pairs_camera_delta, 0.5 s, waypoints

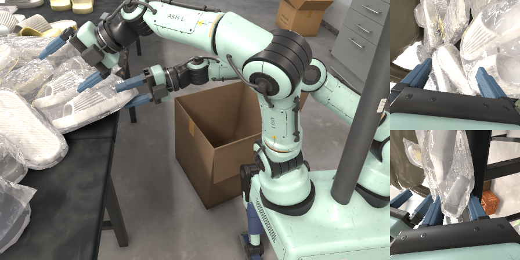R -197 -94 716, -93 34 -15, 15 69 71, 47. L -301 -137 599, -85 46 27, 52 59 62, 94. Camera 1232, 4 -75 -66

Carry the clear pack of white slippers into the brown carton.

R: position x=+30 y=+10 z=-2 rotation rx=-0.5 ry=+11.8 rz=+9.3 grip=-11 | L: position x=+17 y=-10 z=+16 rotation rx=+0.0 ry=+0.0 rz=-0.1 grip=+1
